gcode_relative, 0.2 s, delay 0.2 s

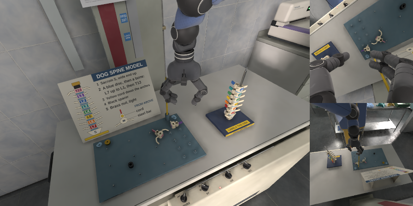R 638 -85 210, -1 -1 -100, 61 80 -1, 53, tips 0 -44 173, 15 31 161, -15 32 161. Base. Camera 264 183 616, 69 -27 -67, -44 -89 -9

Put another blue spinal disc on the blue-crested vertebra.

G91 G1 X5.7 Y27.4 Z-9.5 A-0.1 B-0.1 C5.1 S37.9
M100 (thumb) 0.0 0.1 4.0
M100 (index) 0.0 -1.7 -0.6
